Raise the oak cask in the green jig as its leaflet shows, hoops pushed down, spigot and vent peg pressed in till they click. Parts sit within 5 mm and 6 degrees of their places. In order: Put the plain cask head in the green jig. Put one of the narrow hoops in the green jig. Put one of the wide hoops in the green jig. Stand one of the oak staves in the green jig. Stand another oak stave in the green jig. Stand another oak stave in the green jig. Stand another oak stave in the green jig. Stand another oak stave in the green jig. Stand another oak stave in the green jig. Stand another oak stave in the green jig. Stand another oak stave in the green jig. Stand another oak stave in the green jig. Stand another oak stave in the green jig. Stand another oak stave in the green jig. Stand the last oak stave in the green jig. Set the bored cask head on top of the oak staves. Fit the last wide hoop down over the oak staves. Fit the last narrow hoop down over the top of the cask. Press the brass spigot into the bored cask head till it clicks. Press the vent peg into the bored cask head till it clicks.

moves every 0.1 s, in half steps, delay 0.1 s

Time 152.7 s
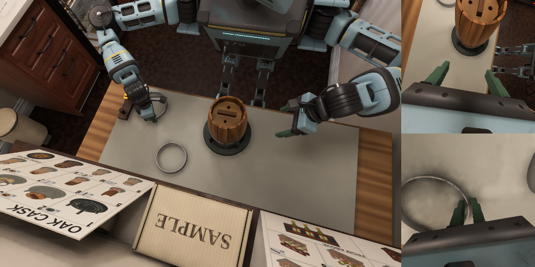C568 R420729359503599490528489404017e389655432 L548675325452587514528500596083e642646348

hold
hold
R500496500
R500478500
R501456499500502500500
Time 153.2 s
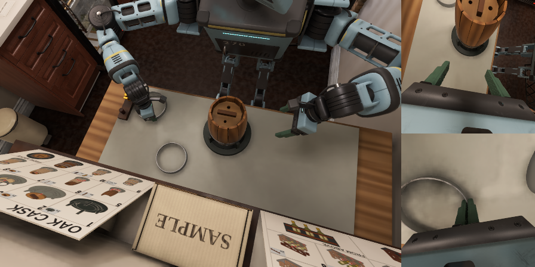C568 R420727359503599489527489404003e389654433 L548675325452587514528500596083e642646348

R513432493501504499500e503472497 Le501500501
R527412487503506500500
R549408475501510501500
R565416468501512501500
R572418461500514500500e525452440
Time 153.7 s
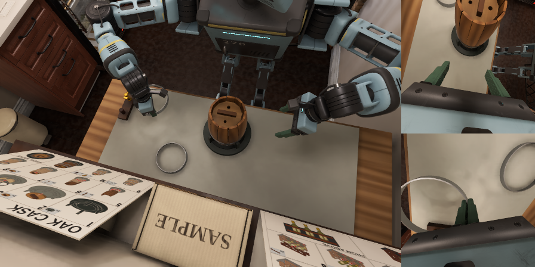C568 R430705354502599490520489403003e391645426 L548675325452587514528500596083e642646348

R573420463500514500500e533450435
R572420464501514501500e538450436
R573416463500514500500e543446439
R573420463500514500500e550444440
R575420461500514500500
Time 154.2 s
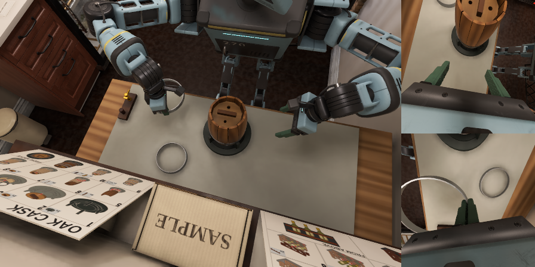C568 R448685345501599490508490401003e399634412 L548675325452587514528500596083e642646348

R579428460500516500500
R583438458500518500500
R592452455500518500500
R597468452500520500500e584466440
R601486451500522500500e593472440
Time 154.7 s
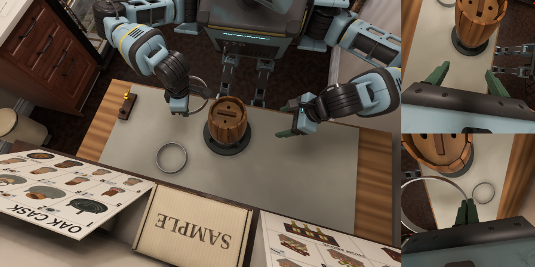C568 R471668333499599490491490401003e417622396 L548675325452587514528500596083e642646348

R604494451500520500500
R599500454499520499500
R584504460499518499500
R555514473500512500500
R530522487
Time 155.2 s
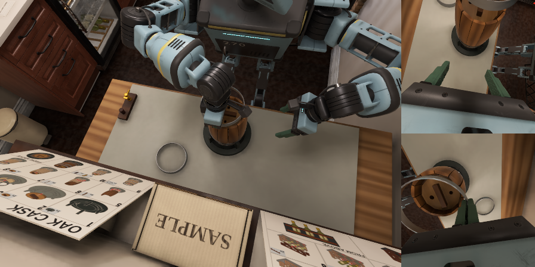C568 R497667321498600490473490404003e442618381 L548675325452587514528500596083e642646348

R510518496
R500506500500500500500
hold
hold
hold
R492516500499512499500
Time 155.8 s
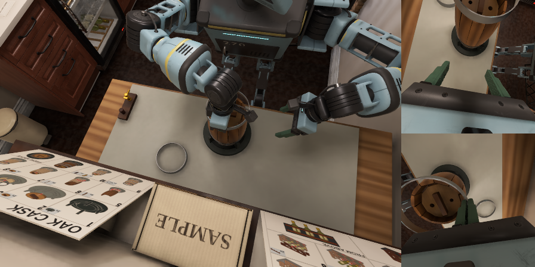C568 R499670320497599490472490405003e445620378 L548675325452587514528500596083e642647348

R486534500497520500500
R489538500499514501500
R494528500500506500500
R500516500
R500506500500500500510
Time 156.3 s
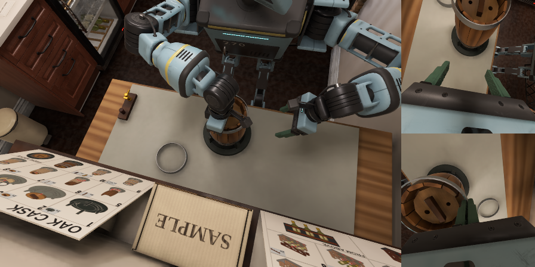C568 R497678320496599489462488408003e443622378 L548675325452587514528500596083e642647348

R500500500500500500506
R499498499
hold
R500498497
R497488492e507492501
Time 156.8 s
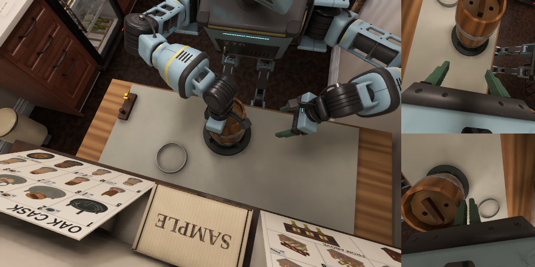C568 R497678319496599489462488408007e443622378 L548675325452587514528500596083e642647348

R494474489500500500540e509488503
R491456494499498496540e497484509
R487440507498496490540
R478426537497494477540
R468430564495492465540 L496500501
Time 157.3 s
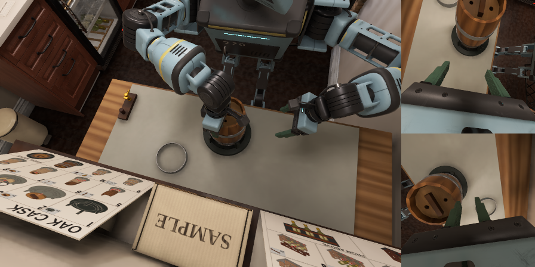C568 R495669318500599488463489408039e442619380 L548675325452587514528500596083e642646348

R460468581494490455531 L476502507
R457518590495488451500 L452506515
R464562577497488458500e382574575 L428510519
R475582557500492469500 L415510523
R486574540501494479500 L428508522e450486474
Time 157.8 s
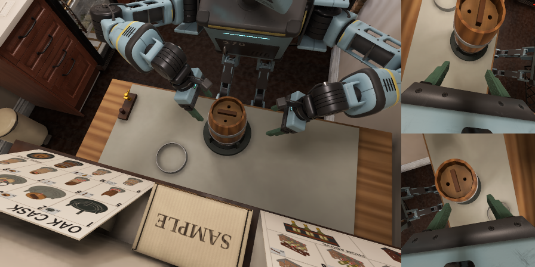C568 R485666338537591485469497405084e410628399 L538676328452587514528500596083e636646344

R492550526500496486500 L451506516
R494524514 L476500507500498503500
R499506504 L493500501
R501502501500500500500
hold
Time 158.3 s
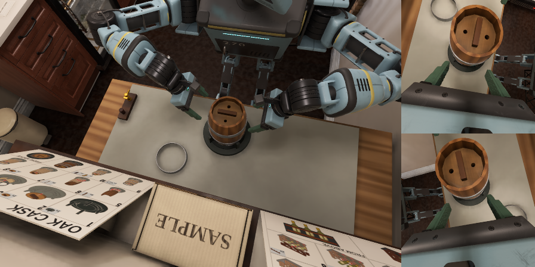C568 R483678344548587486472500404084e402638406 L527678332451586514527500596083e627644340

hold
hold
hold
hold
R511512494 L487512507
R524524490500498500500 L475524514499500499500
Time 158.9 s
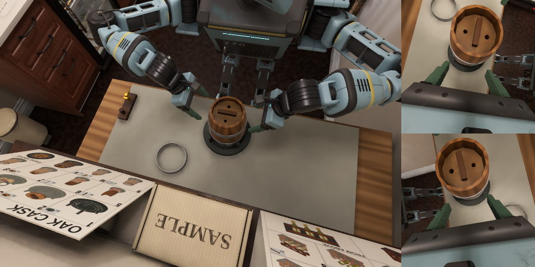C568 R483678345548587486472500404084e401638406 L527678331451586514528500596083e627644340

R527530490 L470532516
R524530490500498500500 L473532513
R514530494 L482530507
R506528497 L492530503
R500524500e501502499 L500526500
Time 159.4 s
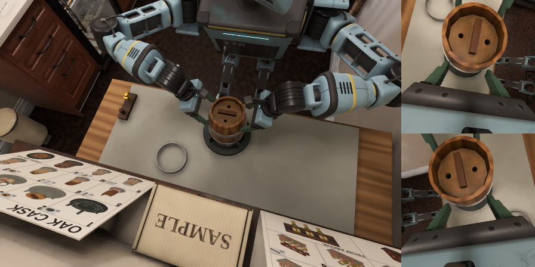C568 R488685342548587487473500404084e404640400 L520685335452587514527500596083e622646337

R497518500 L501522501e500504500
R497518500 L500522500
R497516500 L500516500
R499512499 L500514500
hold
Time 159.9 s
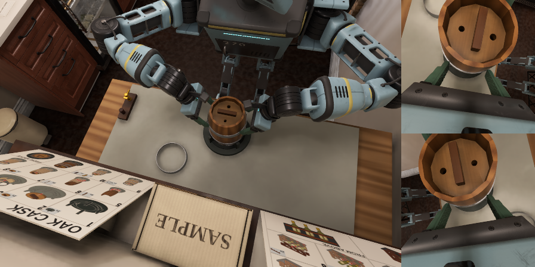C568 R488690342548586486473500404084e404641401 L520691335452587513527501596084e623648337

hold
R490486502 L511484497
R479466504501500501460 L527462493
R469442500503504503460 L547444484
R460430495506508506460 L566442478
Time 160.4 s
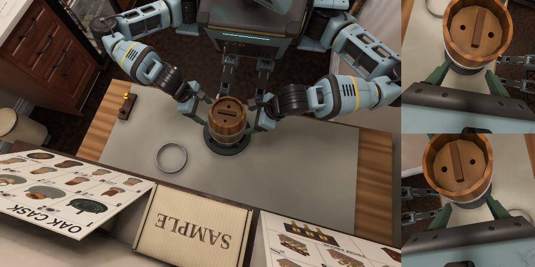C568 R485686343548587487473500404073e403640402 L524686333452587514528500596083e625647338

R446426475513518515460 L587452471
R436436457523528525467 L597468467e564500540
R429476444533536529500 L580480472501502499500e553498535
R427526443536538529500 L554488480
R440572455530530524500 L524496490
